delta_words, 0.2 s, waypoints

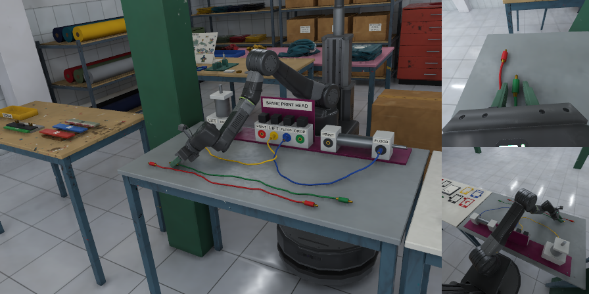R -262 667 1421, -69 64 34, 44 0 90, 32. Base. Camera 684, -4 40 92, 99 11 0

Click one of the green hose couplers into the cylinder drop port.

R left 1 down 1 tipaway 0 B500500500
